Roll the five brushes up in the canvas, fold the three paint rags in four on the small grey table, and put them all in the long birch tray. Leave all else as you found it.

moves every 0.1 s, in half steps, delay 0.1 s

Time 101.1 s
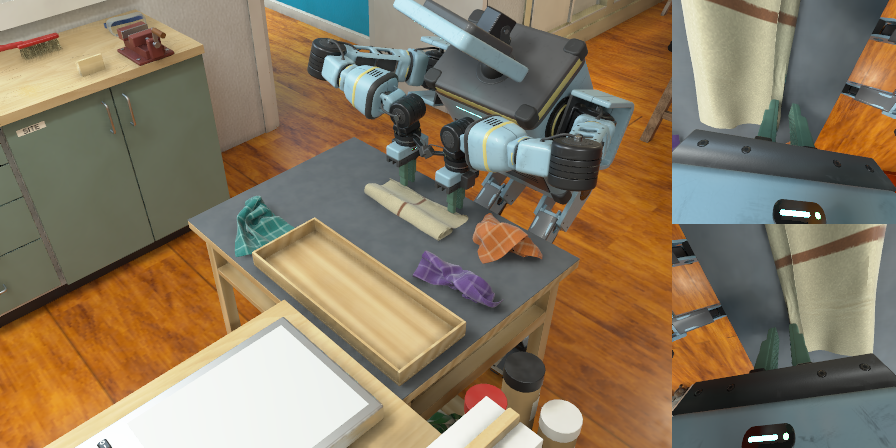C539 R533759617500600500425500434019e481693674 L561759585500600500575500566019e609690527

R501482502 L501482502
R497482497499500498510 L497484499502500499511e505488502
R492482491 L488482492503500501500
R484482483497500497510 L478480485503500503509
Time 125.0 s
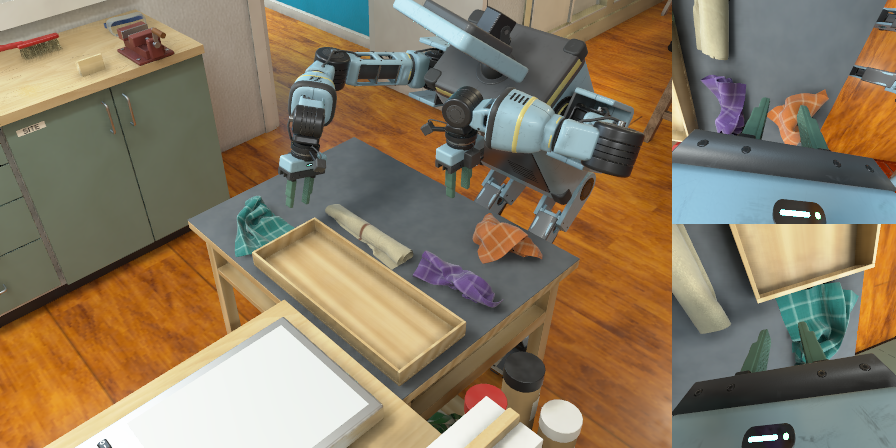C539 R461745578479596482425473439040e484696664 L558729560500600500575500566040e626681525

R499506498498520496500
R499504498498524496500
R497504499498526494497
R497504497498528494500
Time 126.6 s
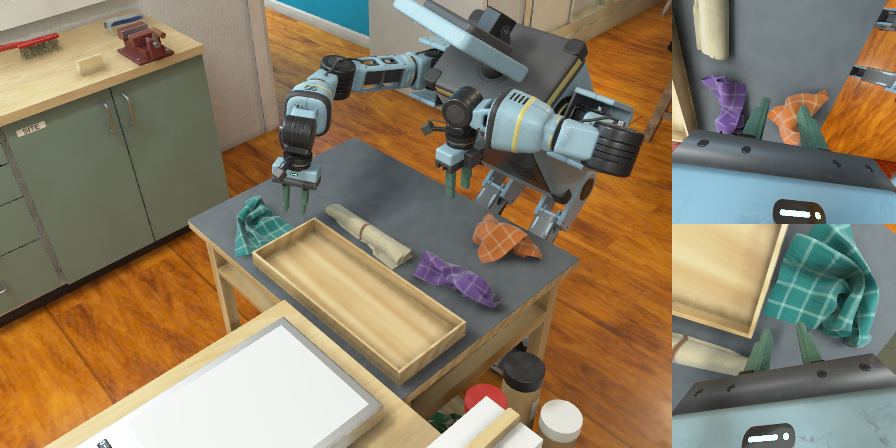C539 R460749575486599491404488527034e488699655 L558729560500600500575500566040e626681525

R498506496497534493500e506502489
R498508496497532493500
R496508495498532494497
R496506495498530494500
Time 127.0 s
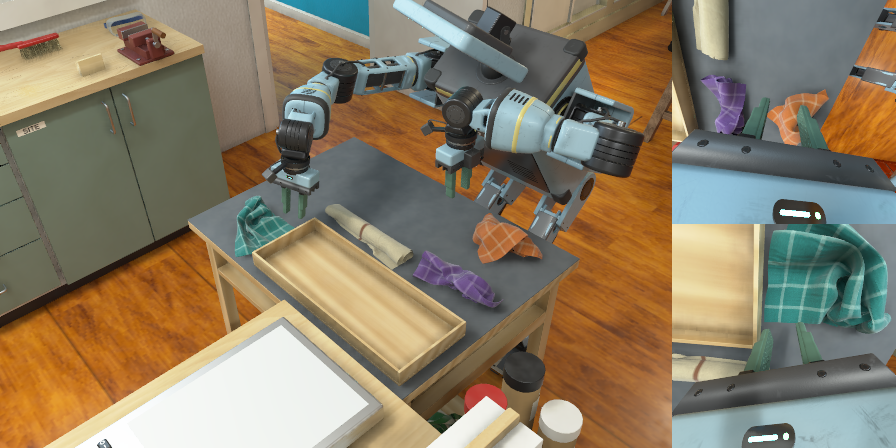C539 R459751575489599493414494551034e489700652 L558729560500600500575500566040e626682525

R498508496498528494500
R498508496498524496500
R498508496498520496500
R498508496498518496500
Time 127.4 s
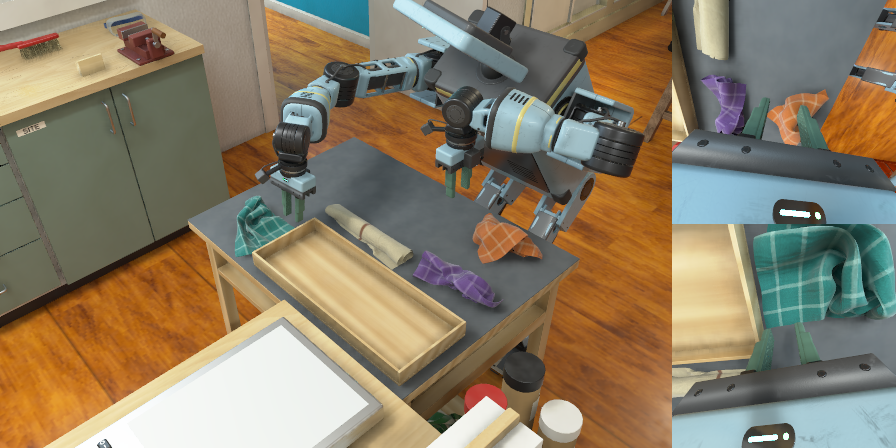C539 R459752574491599493427498568031e490702650 L558729560500600500575500566040e626682525

R497510497499514498500
R498514496500508500500
R499518498
R499524498
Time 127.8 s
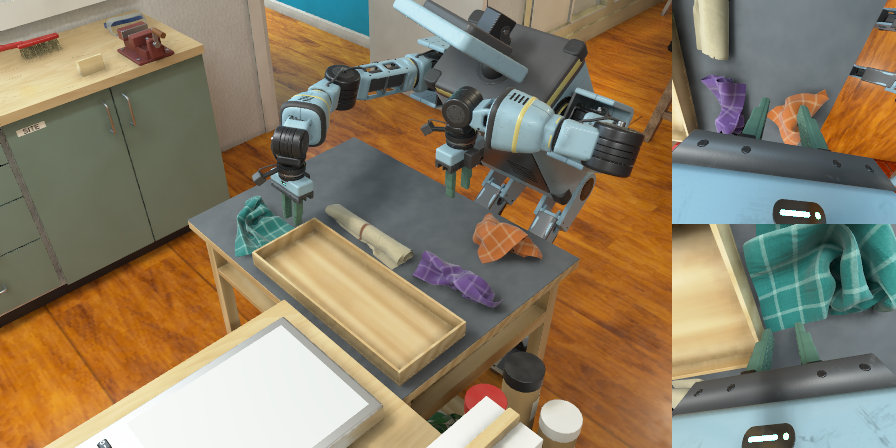C539 R458754573492599494434500575031e491703649 L558729560500600500575500566040e626682526

R499526498e500508500
R500524496e503504501
R501518497
R499514498 L500500500
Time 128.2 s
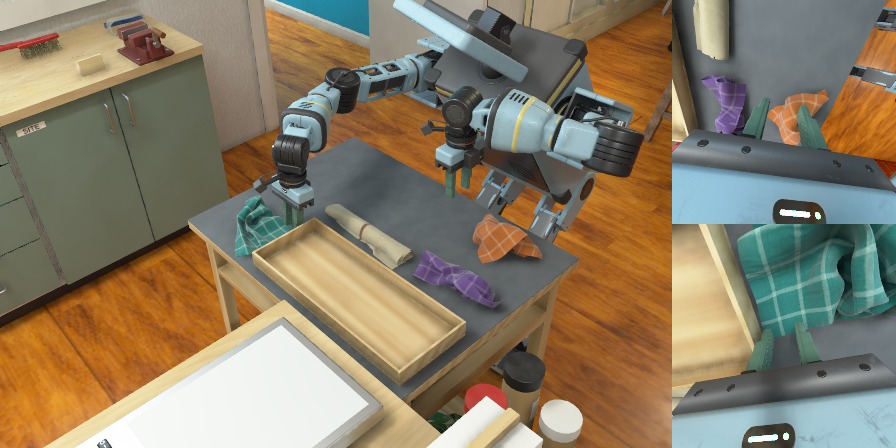C539 R458760572492599494434500575031e491705648 L558729560500600500575500566040e626682525

R497508499
R500508500
R500506500
hold
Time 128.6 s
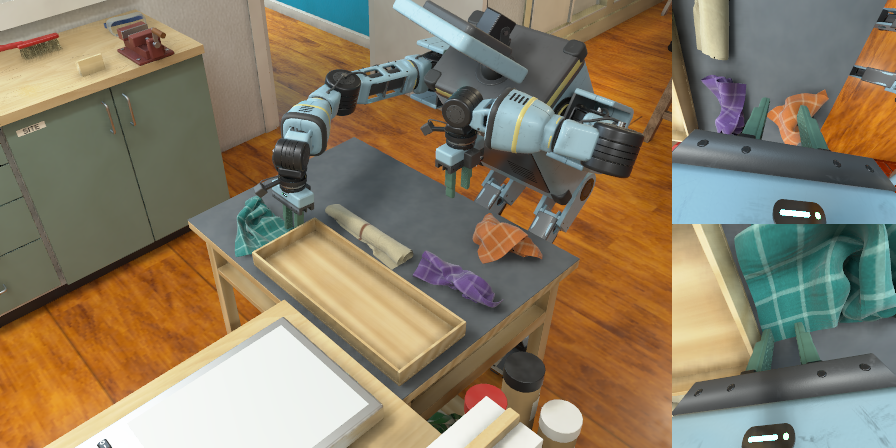C539 R458762572492599493434500575031e491706648 L558729560500600500575500566040e626682526

R501506502499500498497
R501506502499500498490
R500506500500500500500
R500506500500500500509
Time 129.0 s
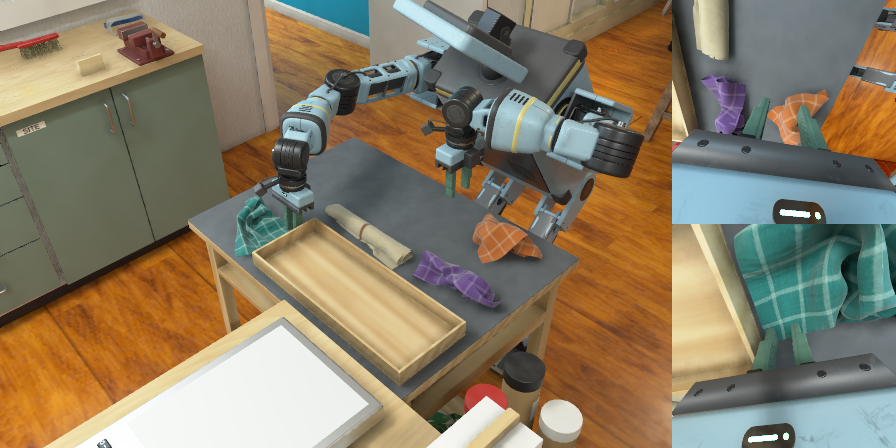C539 R458762572492599493434500575021e490706648 L558729560500600500575500566040e626682526

hold
hold
hold
R500506500500500500497
hold
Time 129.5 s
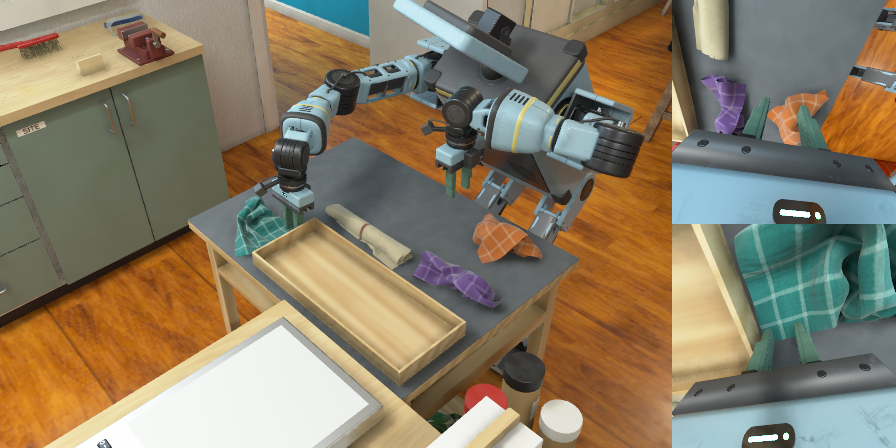C539 R458762572492599493434500575030e490706648 L558729560500600500575500566040e626682526

hold
R500506500500500500497
hold
R502506499502500499497
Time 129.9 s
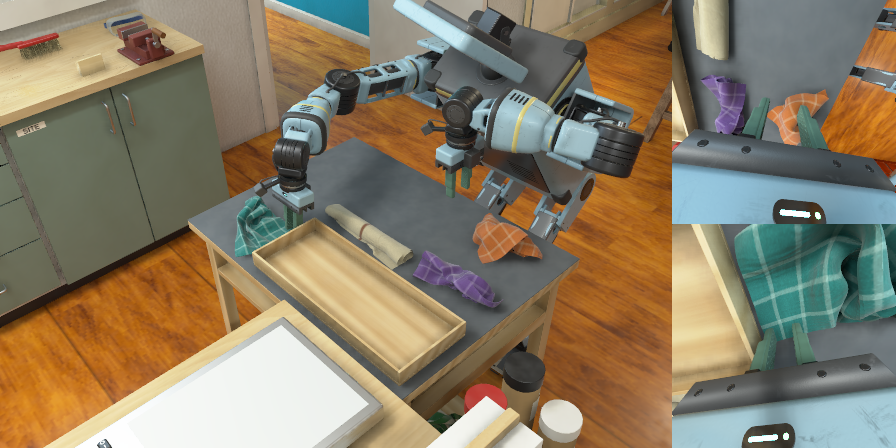C539 R458762572492599493434500575024e490706648 L558729560500600500575500566040e626682526

hold
R500506500500500500497
R500506500
R500506500500500500497
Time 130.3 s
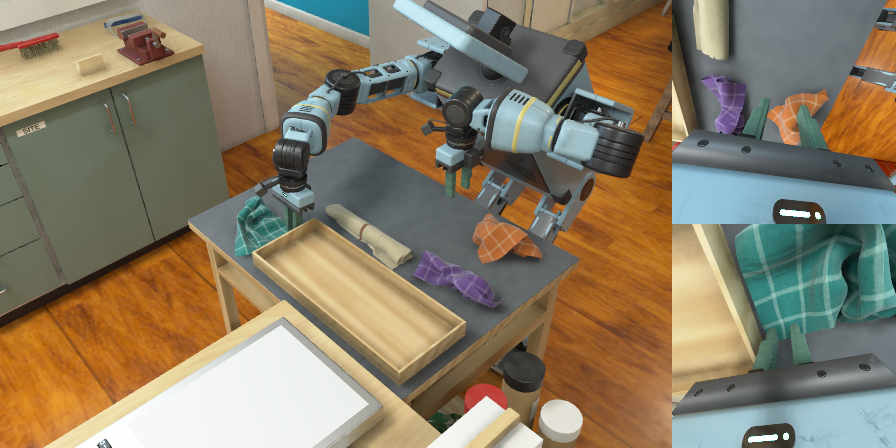C539 R458762572492599493434500575019e490706648 L558729560500600500575500566040e626682526

hold
R500506500500500500497
hold
R500506500502500499497
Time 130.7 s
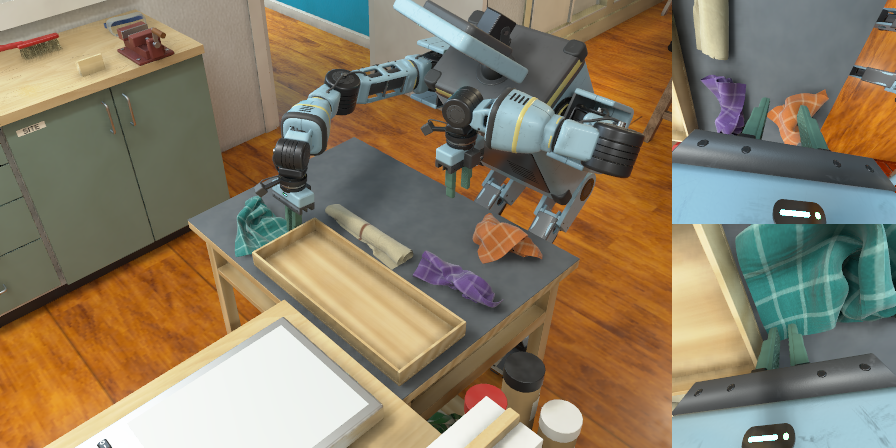C539 R458762572492599493434500575014e490706648 L558729560500600500575500566040e626682526

hold
R500506500500500500497
hold
R499506503500500500497
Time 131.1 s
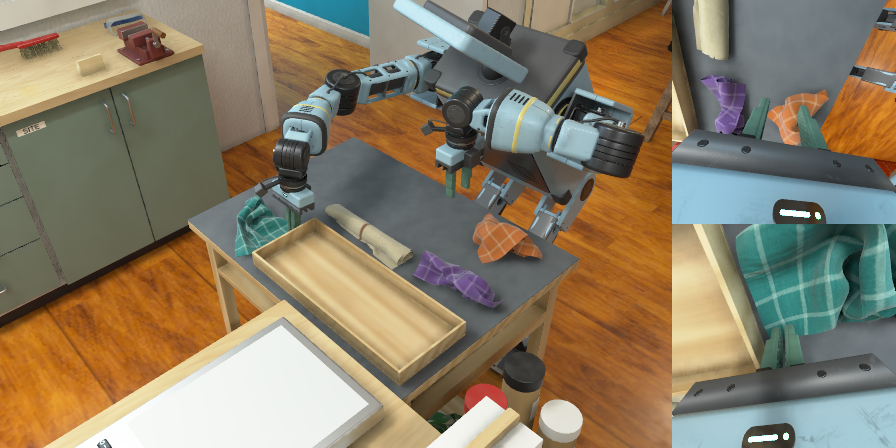C539 R458762572492599493434500575006e490706648 L558729560500600500575500566040e626682526

hold
R500506500
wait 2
R500502500
R498496501
R496492502
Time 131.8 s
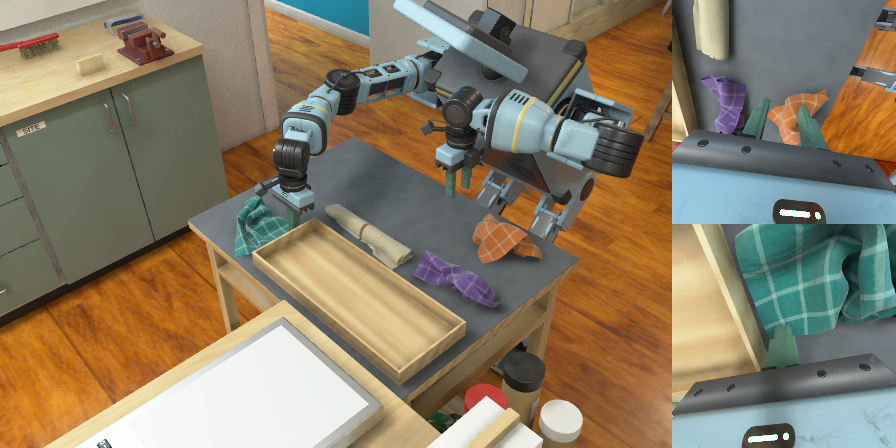C539 R458762572492599493434500575000e490706648 L558729560500600500575500566040e626682526

R496490502500500500510
R498494501501500497500
R497498499501500497518
R496500500503500497500
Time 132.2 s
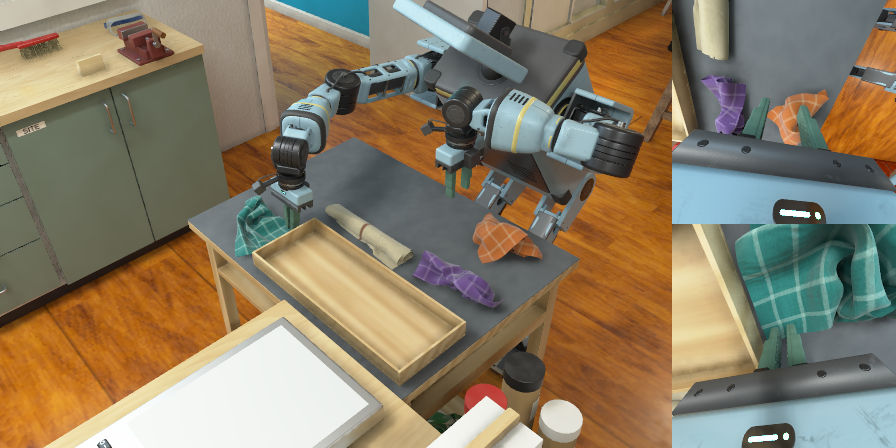C539 R457760573493600493434500575010e491706648 L558729560500600500575500566040e626682526

R494500501505500496510
R496502500505500496500
R496502500503500497511
R497500499503500497500
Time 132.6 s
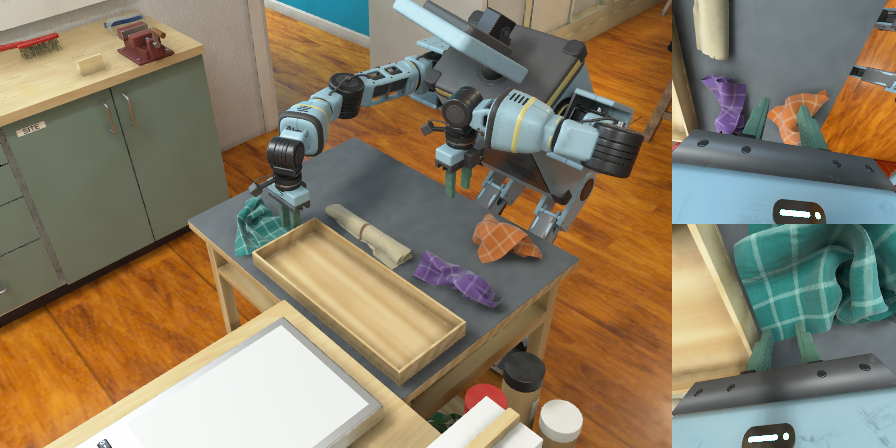C539 R456760572496600496434500575031e493707644 L558729560500600500575500566040e626682526

R497500499
R499502498
R498504501
R498506501
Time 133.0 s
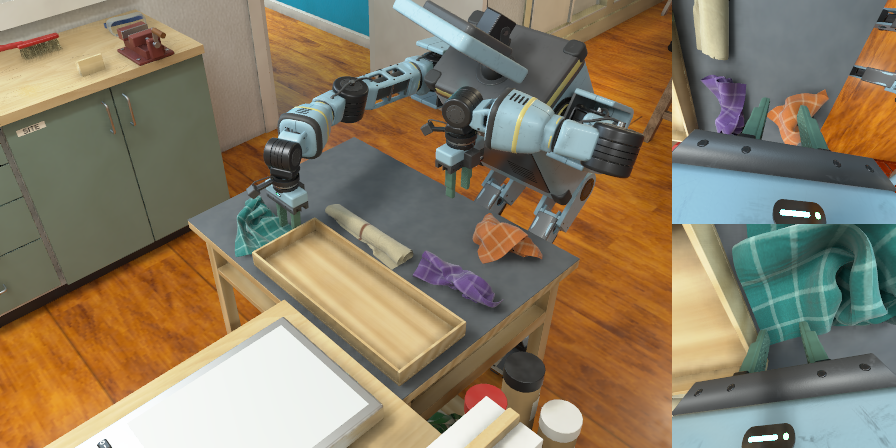C539 R456760572497600497434500575043e496708641 L558729560500600500575500566040e626682526

R500508500
R500506500
R500506500
hold
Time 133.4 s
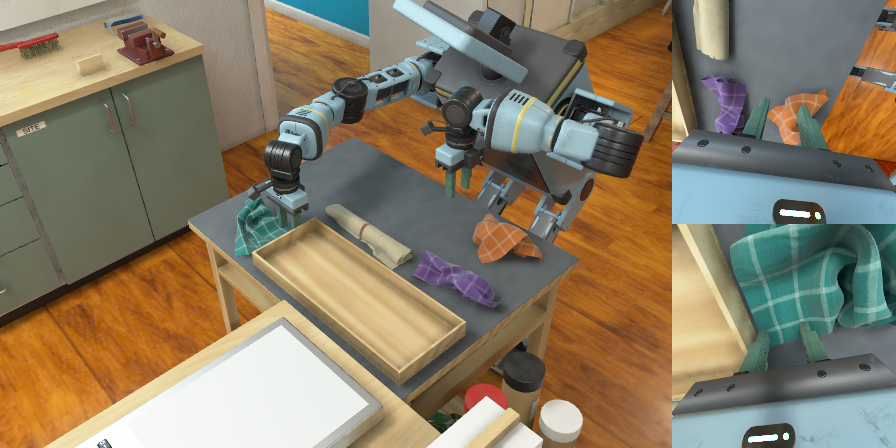C539 R456762572497600497434500575043e495709641 L558729560500600500575500566040e626682526

hold
hold
R500502500502500499497
hold
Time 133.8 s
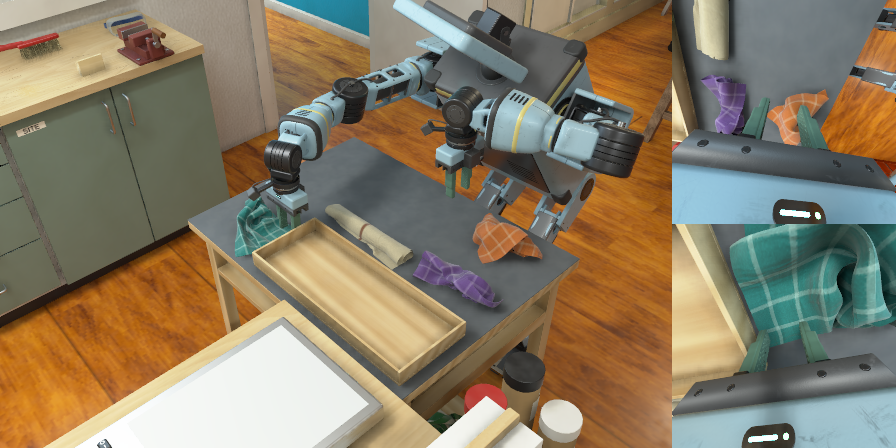C539 R456762572497600498434500575040e496709640 L558729560500600500575500566040e626682526

R500502500500500500497
hold
R500502500500500500497
hold
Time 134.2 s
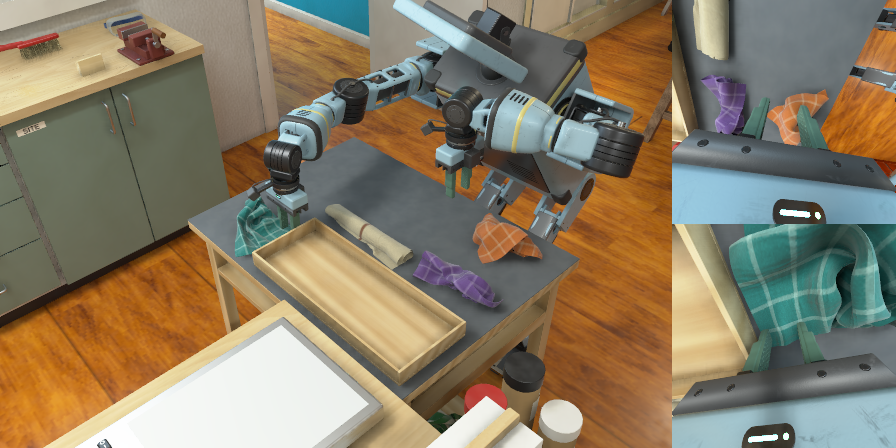C539 R456762572497600498434500575034e496709641 L558729560500600500575500566040e626682526

R500502500500500500497
hold
R500502500500500500497
hold
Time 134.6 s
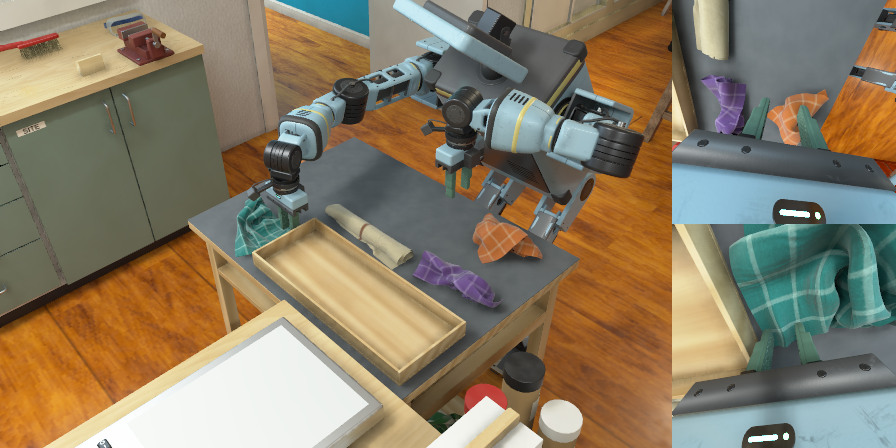C539 R456762572497600498434500576028e496709641 L558729560500600500575500566040e626682526

R500502500500500500497
hold
R499502498500500500497
hold
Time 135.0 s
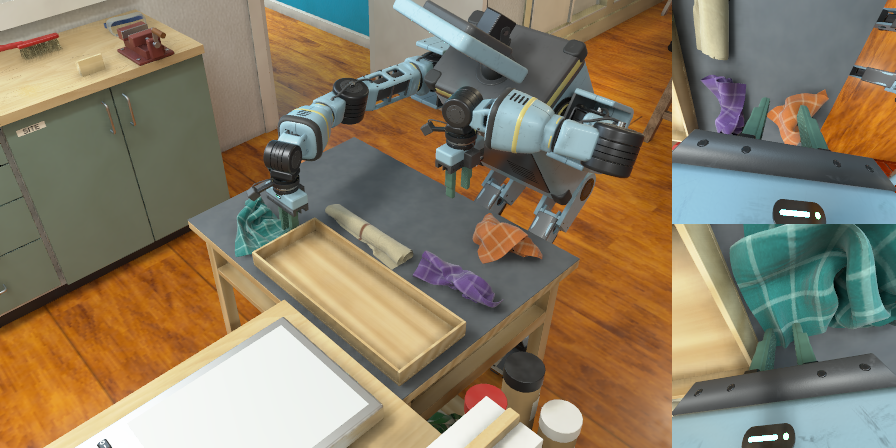C539 R456762572497600498434500576022e496709641 L558729560500600500575500566040e626682526

R500502500500500500497
hold
R500502500500500500497
hold
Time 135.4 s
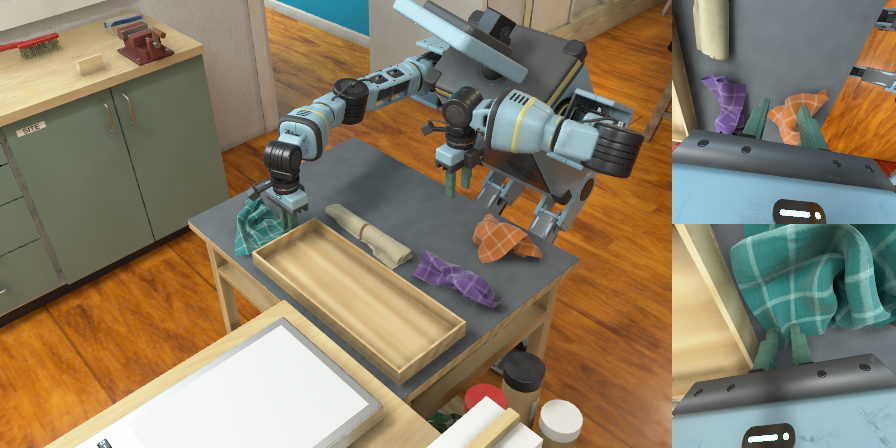C539 R456762572497600498434500576016e496709640 L558729560500600500575500566040e626682526

R500502500500500500497
hold
R500502500500500500497
hold
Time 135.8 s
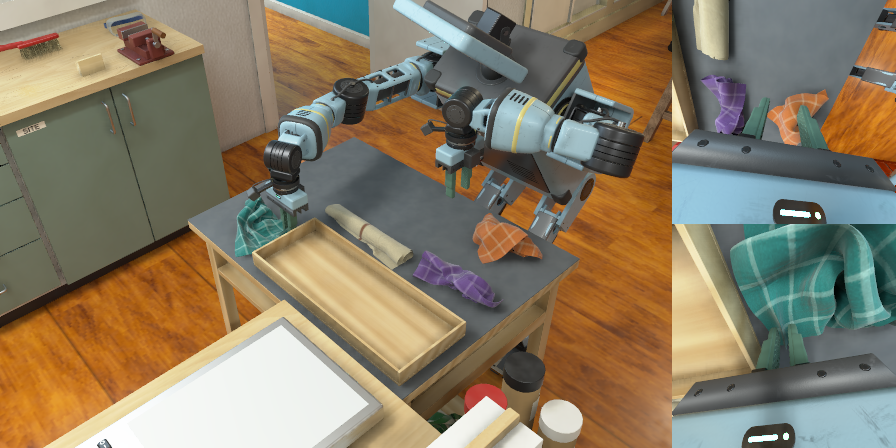C539 R456762572497600498434500576010e496709640 L558729560500600500575500566040e626682526

R500502500500500500497
hold
R499502498500500500497
hold
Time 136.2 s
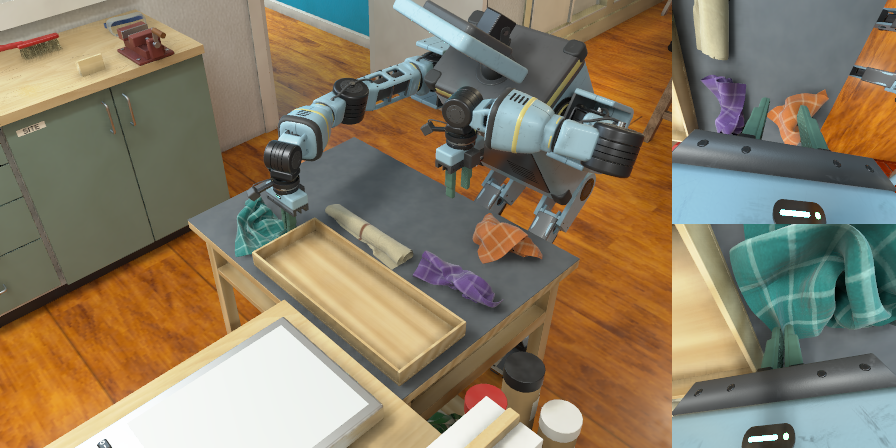C539 R456762572497600498434500576002e496709640 L558729560500600500575500566040e626682526

R500502500
hold
hold
R499494503498494501508 L500500500500500500503
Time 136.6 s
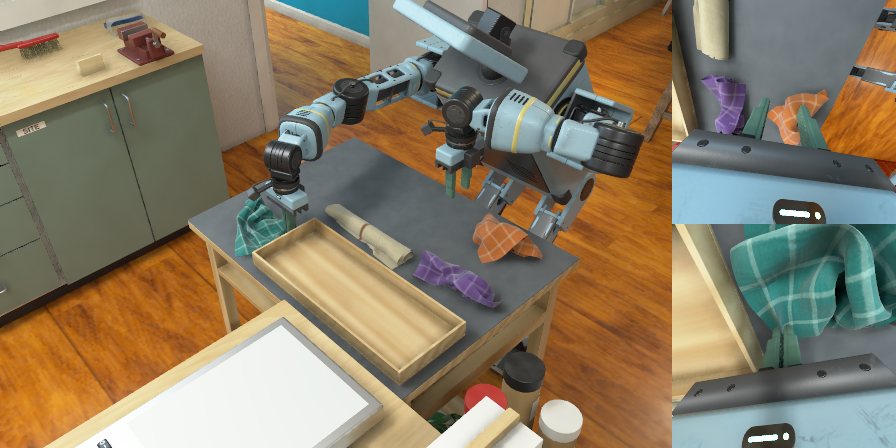C539 R456762572497600498434500575002e496709640 L558729560500600500575500566040e626682526

R499486507496490502500 L500500500500500500504
R497476512494486502500
R497470514493484503500
R498464516493482505500
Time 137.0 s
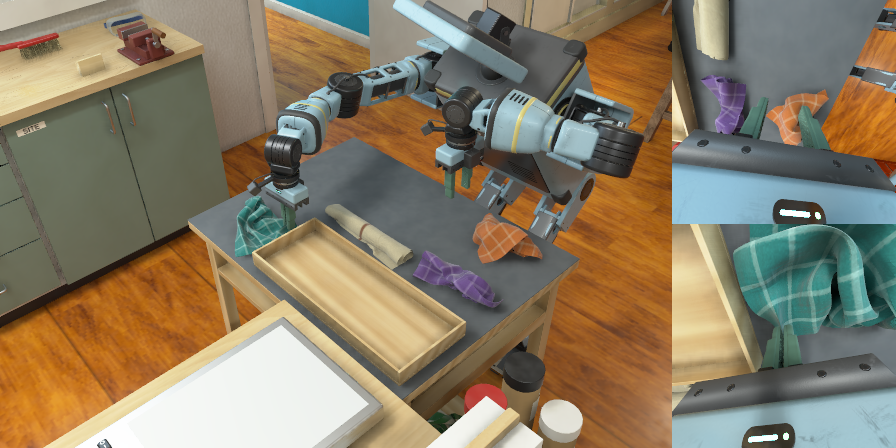C539 R455757574496600494427501569003e491706648 L558729560500600500575500566044e626682526

R499464518493480505500e477472547 L500500500500500500504
R501462517491478504500e480470548
R501462517493478503500
R502460521494478502500
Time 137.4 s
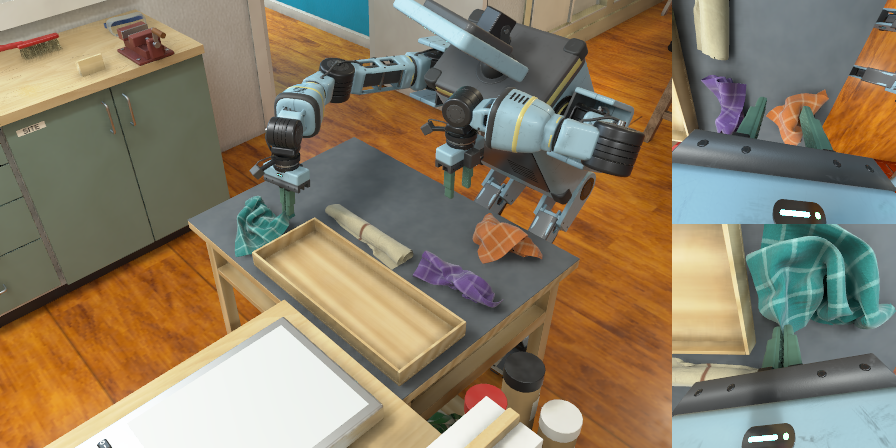C539 R455750578493599488417502556003e486700657 L558729560500600500575500566048e626682525

R503452523494476502500 L498498501
R505452526494474502500 L495500504503500501500
R506450528494474501500 L491498508506500504503
R508446529494474501500 L488498512508500508500
